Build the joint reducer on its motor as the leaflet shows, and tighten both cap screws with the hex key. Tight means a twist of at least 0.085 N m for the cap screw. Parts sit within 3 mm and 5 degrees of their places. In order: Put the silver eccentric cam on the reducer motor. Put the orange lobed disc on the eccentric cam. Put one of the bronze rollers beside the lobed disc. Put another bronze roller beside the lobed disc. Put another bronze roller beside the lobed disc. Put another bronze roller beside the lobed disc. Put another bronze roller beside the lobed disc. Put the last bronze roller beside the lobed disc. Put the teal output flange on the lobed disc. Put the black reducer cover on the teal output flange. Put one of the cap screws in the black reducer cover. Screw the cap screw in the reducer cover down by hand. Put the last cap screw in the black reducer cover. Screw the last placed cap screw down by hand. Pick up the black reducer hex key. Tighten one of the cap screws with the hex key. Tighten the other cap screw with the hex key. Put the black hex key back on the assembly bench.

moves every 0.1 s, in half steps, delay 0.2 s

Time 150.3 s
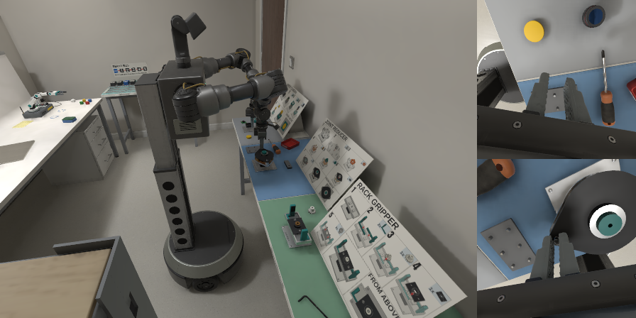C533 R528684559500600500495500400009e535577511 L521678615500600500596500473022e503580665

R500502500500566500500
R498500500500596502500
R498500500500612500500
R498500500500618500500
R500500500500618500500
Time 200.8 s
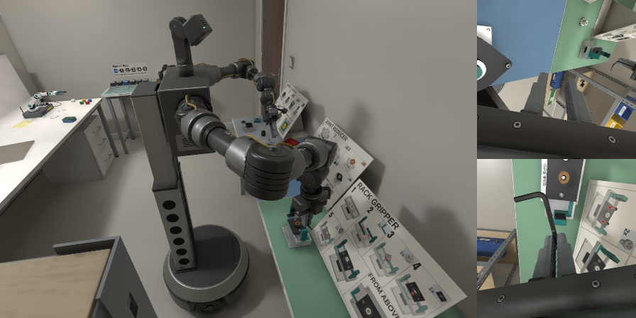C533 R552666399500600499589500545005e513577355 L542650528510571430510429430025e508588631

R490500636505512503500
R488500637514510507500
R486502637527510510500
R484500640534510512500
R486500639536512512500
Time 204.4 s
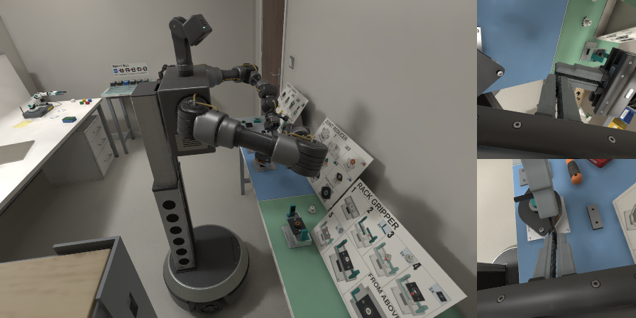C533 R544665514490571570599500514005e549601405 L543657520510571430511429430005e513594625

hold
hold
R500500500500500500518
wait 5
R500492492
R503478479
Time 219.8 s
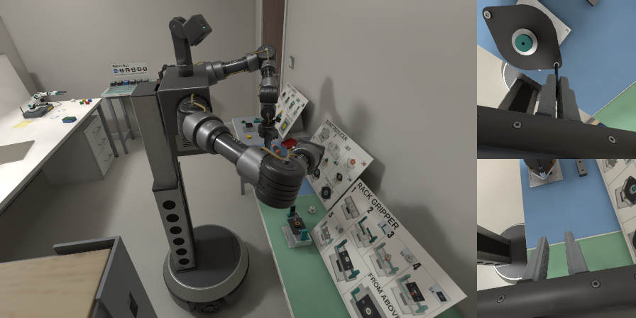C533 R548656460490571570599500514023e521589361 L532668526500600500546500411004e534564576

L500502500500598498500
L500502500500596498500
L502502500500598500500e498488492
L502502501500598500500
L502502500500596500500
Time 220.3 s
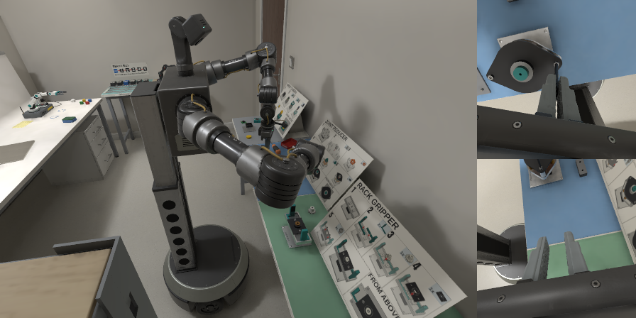C533 R548656460490571570599500514023e521589361 L532668526501600500463501407004e534561574

L502502500500596498500e498488490
L502502500500598498500
L502502500500598498500
L502502500500598500500
L502502500500598500500e498488490
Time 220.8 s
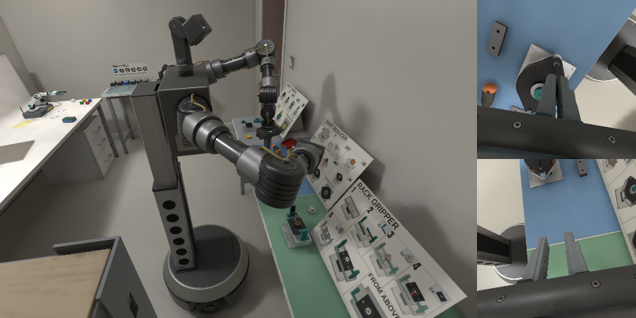C533 R548656460490571570599500514023e521589361 L532668526501600500405501468004e533557572

L502502500500598498500
L500502500500598498500e501506504
L500502500500598498500
L502502500500598500500
L502502500500596500500
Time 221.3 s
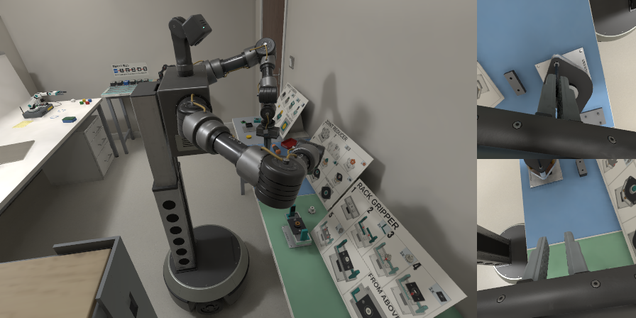C533 R548656460490571570599500514023e521589361 L532668526501600500414501551004e533555571

L500500500500488500500
hold
hold
hold
hold
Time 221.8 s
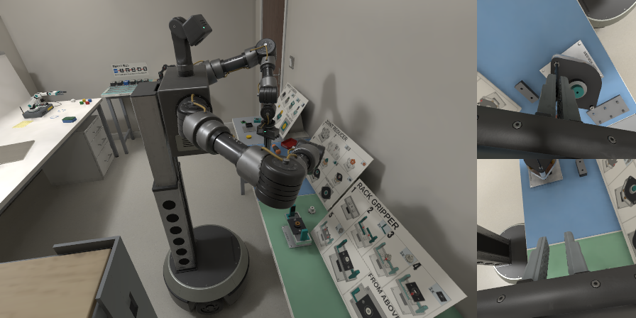C533 R548656460490571570599500514023e521589361 L532668526500600500426500568005e533556571

L500502500500516498500
L500502500500532500500e499494494
L500502500500538500500
L500502500500536500500
L500502500500524500500
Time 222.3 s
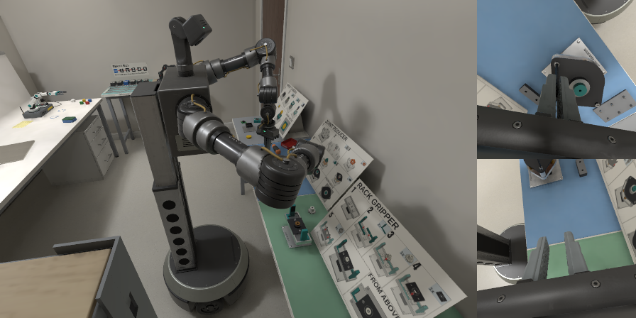C533 R548656460490571570599500514023e521589361 L532668526500600499436500577004e533556571

L500502500500512500500
hold
hold
R499500521 L500494500500494500500
R497502546 L500484500500488500500
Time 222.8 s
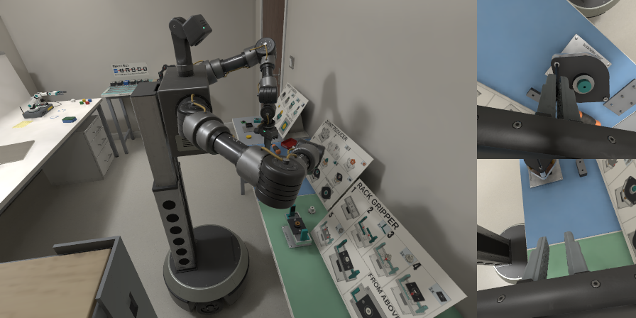C533 R548656460490571570599500514023e521589361 L532668526500600499447501585004e532555571

R495502581 L502462500498488500500
R490502605 L504442501500490500500
R489502624e574516585 L505454503508466506500
R490502630e575516599 L509474502514434515500
R493502623e568514603 L508490500516408523500
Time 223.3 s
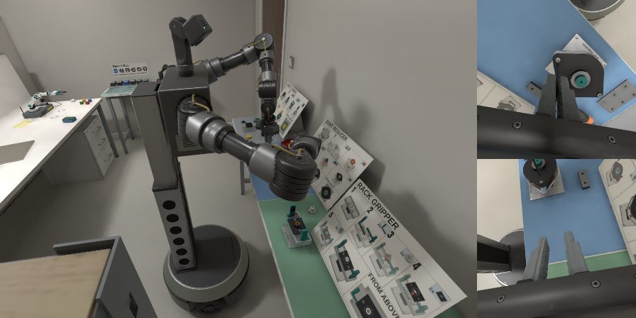C533 R547656477490571570599500514023e530592370 L533661526500600500440500580004e531550572

R494504611e557512599 L506496499513398528500
R495502583 L501498498509396531500
R493500557 L499498496504396532500
R497498530 L500498492497394532500e504554569
L505500488493392531500e497558589
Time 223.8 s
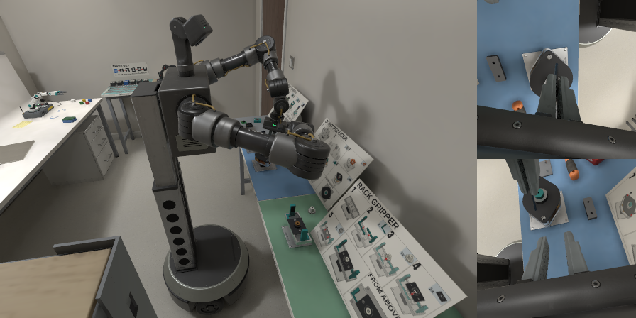C533 R545657504490571570599500514023e545595394 L534658526475597501403475509004e532553573

R500500500 L511500487487394530500
L515500484479394526500
L517498486474394521500
L520498489473394517500
L524498488472398511500
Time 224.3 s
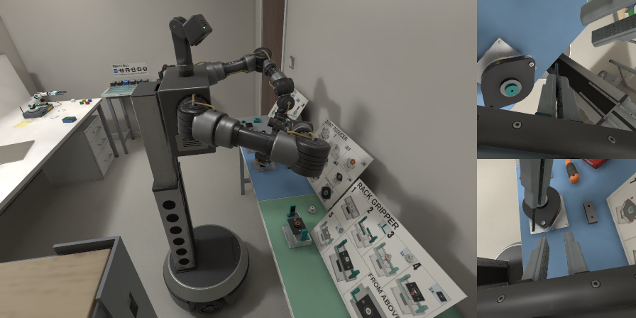C533 R545657507490571570599500514023e547595397 L537658523468586461443450435004e530570596

L524498490471406507500e438574593
L520496491476426502500
L513496495484450500500
L507498496491474498500
hold
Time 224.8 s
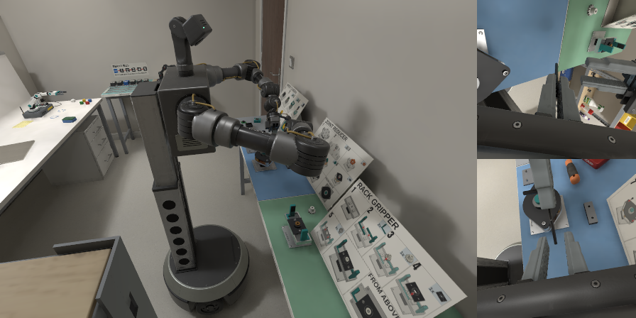C533 R545657507490571570599500514023e547595397 L542658521505572431505431428004e516589622

hold
hold
R498512511
R497522521
R496528526498500500500
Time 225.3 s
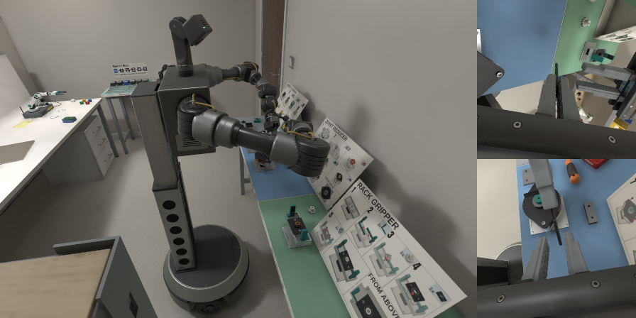C533 R545658507490571570599500514023e547596398 L543657520511571430509429430004e513591625

R498524525
R495524522
R496520517
R498512511
hold
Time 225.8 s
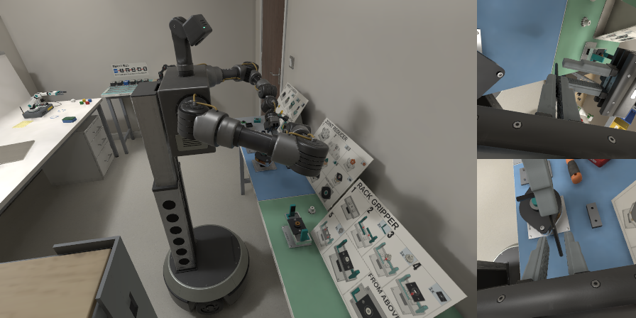C533 R544664513490571569599500514023e548600403 L543658520511571430509429430004e513591625

hold
R498500500500500500478
hold
hold
R500498500
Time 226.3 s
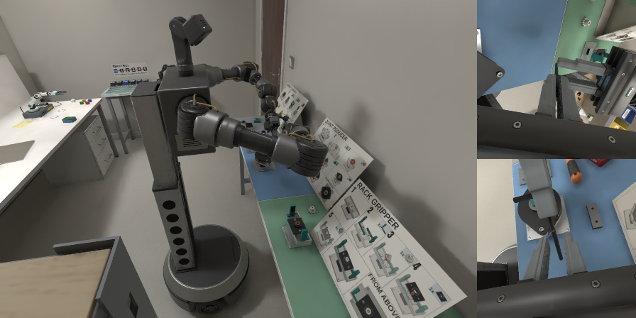C533 R544665514490571569599500514013e549601405 L543658520511571430509429430004e513591625

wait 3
L500500500502498500518
hold
L500500500500500500500
hold
L499498502
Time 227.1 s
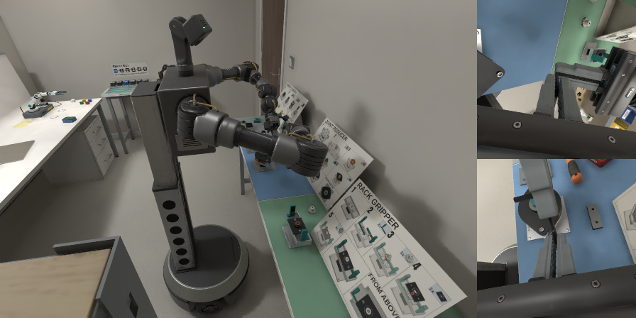C533 R544664514490571570599500514005e549601405 L543657520511571430510430430014e513591625

L497488513
L496476526
L493462549
R499500496 L488456571
R501502477495498497500 L485470592
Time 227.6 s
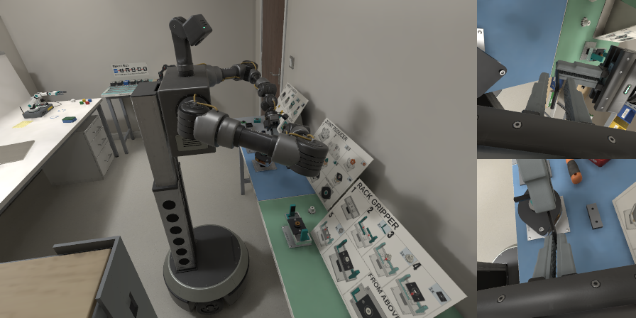C533 R544664514490571569599500514005e549601405 L542655523511571430509429430022e511590627

R501504454487496497500 L484490605e421480564
R505506420479494497500 L484504613
R509506391472492496500e491446455 L484508613
R508508372470490495500e485440448 L484508603
R508508364466490494500 L484506588
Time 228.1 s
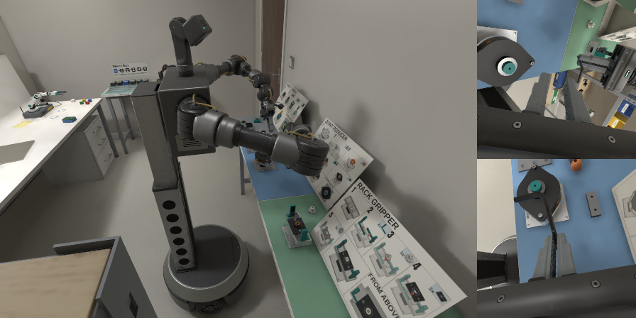C533 R544665505490577563599500517005e548598401 L539650546511571430509429430022e494584642

R509508360465490492500 L491504564
R511510357463488491500 L494504545
R511510359465488492500 L499502521
R513508359465488492500e475460457 L499500506
R513506357465490490500
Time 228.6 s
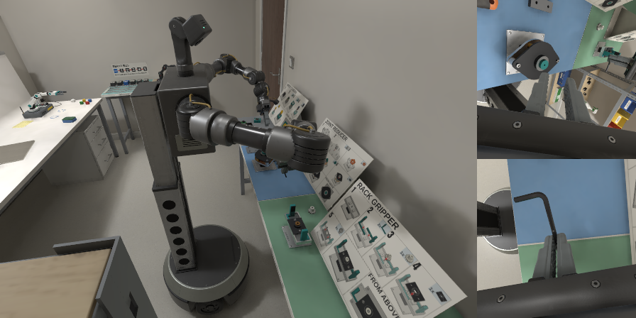C533 R546667471491592539597499525005e543585387 L536651566511571430509429430022e479583650

R511506359464490488500
R509506360464490488500
R512504361469488489500 L500500500
R512504361480488493500e444490437
R512506363491488496500e429496429
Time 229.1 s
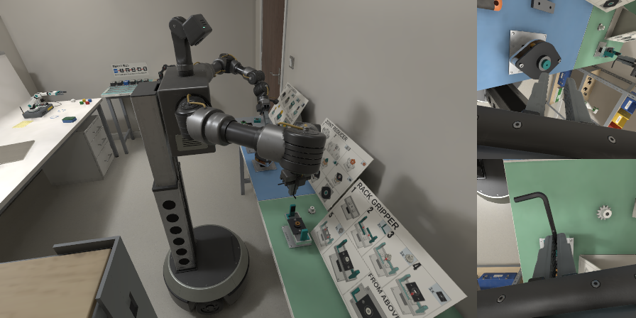C533 R549669436497599510594500534005e535578376 L536651567511571430509429430022e478583651

R511506366498490499500e421500427
R509504368498490499500e420508433
R507504369498490499500e422512443
R508504371500490500500e426508450
R510502370500490500500
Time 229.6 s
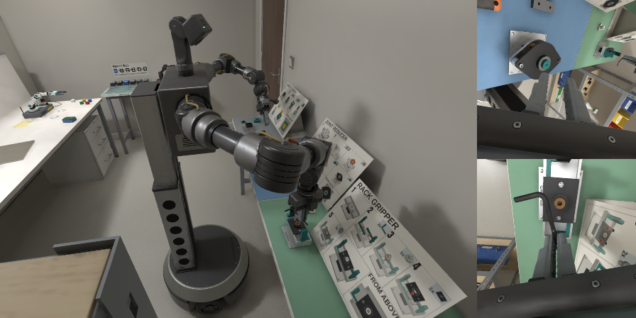C533 R552670402500600501590500544005e517577358 L536651567511571430509429430022e478583651

R510504370500488498500
R510508370498488499500
R508512372498488500500
R509524385498490500500
R509536401498490499500
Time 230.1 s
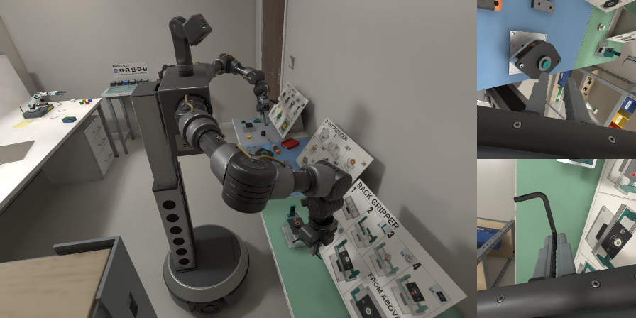C533 R554672368500600501585499552005e501580349 L536651567511571430509429430022e478583651

R505544429498492499500
R505546452
R505548470
R503552479
R501554485
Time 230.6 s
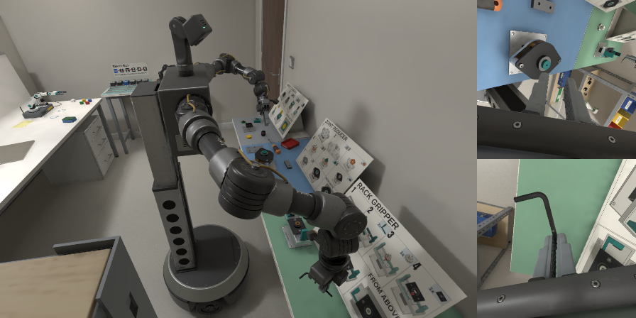C533 R556682345500600500581500558005e502584349 L536651567511571430509429430022e478583651

R500556492
R501558496
R501556498
R500550500
R500540500
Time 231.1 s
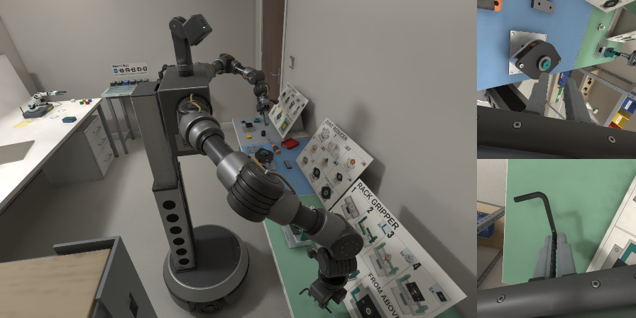C533 R556695342500600500581500558005e507589352 L536651567511571430509429430022e478583651

R498524500
hold
hold
hold
hold
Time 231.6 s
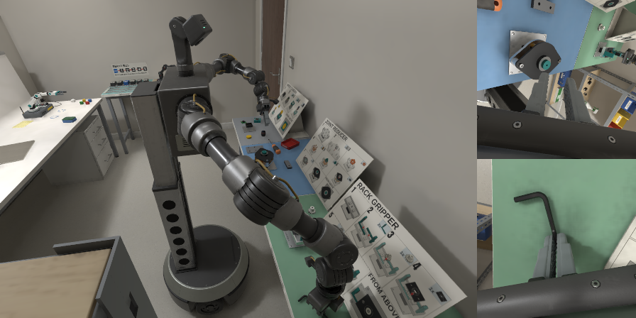C533 R556703342500600500581500558005e509594354 L536651567511571430509429430022e478583651

R502500500
R502504500
R502506501
R502504501
R502502501
R500502500
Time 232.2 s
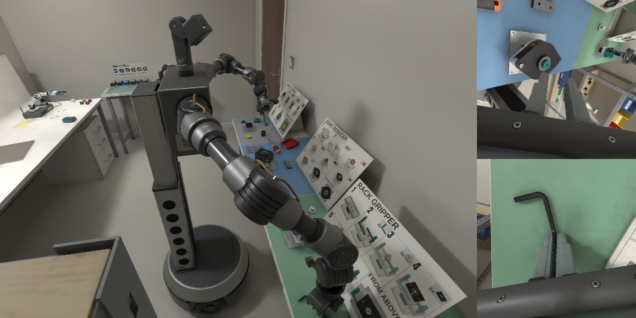C533 R556704342500600500581500558005e510594354 L536651567511571430509429430022e478583651

hold
hold
R498502500500500500516
hold
hold
hold
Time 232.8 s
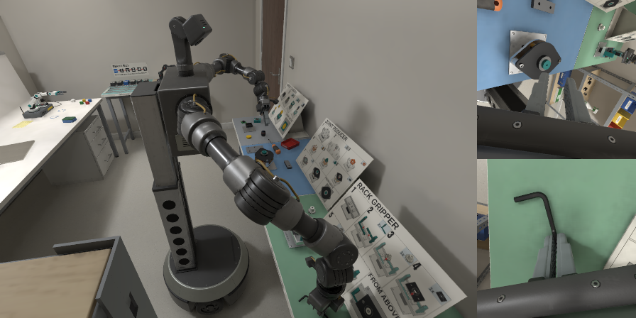C533 R556704342500600500581500558016e510594354 L536651567511571430509429430022e478583651

R500492500
R500474500
R496448499
R485422497
R468408495
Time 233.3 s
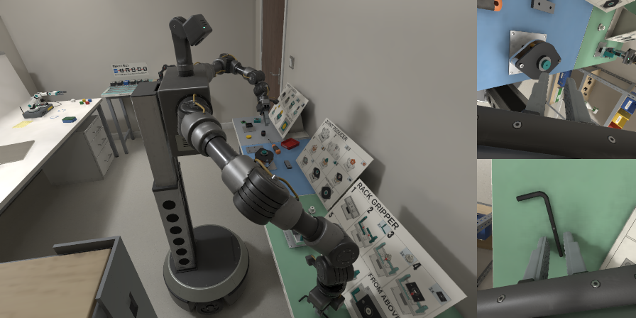C533 R556701342500600500581500558021e509593354 L536651567510571430509429430022e478583651

R447404492
R436410491
R436418489
R449432492
R464452494
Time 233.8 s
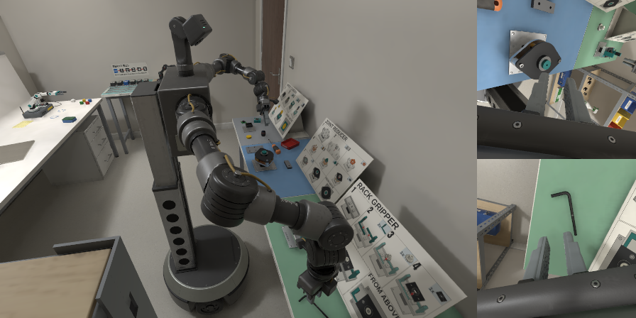C533 R545678341501600500581499558021e492584345 L536651567511571430509429430022e479583651

R479474499
R491490498
R498498500500500502500
R500500500
hold
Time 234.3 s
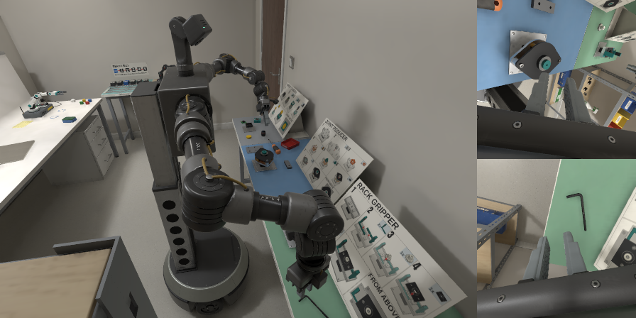C533 R539669340501600500581500558021e481584342 L536651567511571430509429430022e478583651

hold
hold
hold
hold
hold
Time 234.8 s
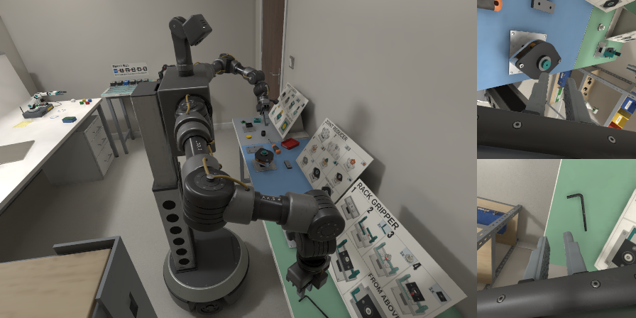C533 R539670340500600500581500558021e481584342 L536651567511571430509429430022e478583651

hold
hold
hold
hold
hold
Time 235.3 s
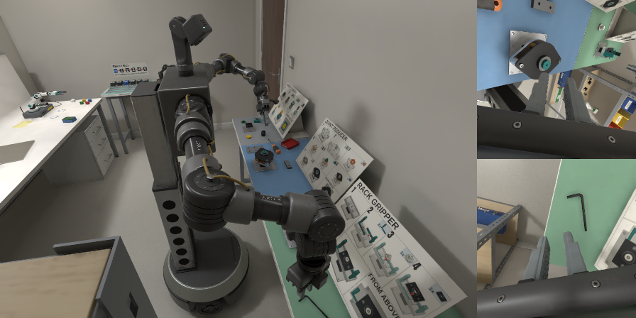C533 R539670340500600500581500558021e481584342 L536651567511571430509429430022e478583651

done
